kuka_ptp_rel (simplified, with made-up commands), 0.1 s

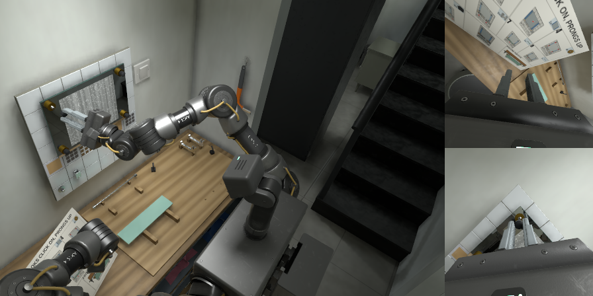R joints 137 -4 -115 88 -48 -50 -71, 678 76 647, 96 22 15, -2 -50 87, 17. L joints 129 39 -125 139 -58 -12 -132, 466 238 267, 41 -11 -91, 61 -70 36, 30. Torso joints 763. Base. Camera -57 506 1315, 31 -64 -70, -84 -54 12

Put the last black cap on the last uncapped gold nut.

R: PTP_REL {A1 -0.22, A2 -0.21, A3 -0.50, A4 -1.22, A5 1.30, A6 0.59, A7 -1.06}
R: GRIP(9.0)
L: PTP_REL {A1 0.09, A2 -0.05, A3 0.02, A4 0.17, A5 -0.04, A6 -0.03, A7 0.20}
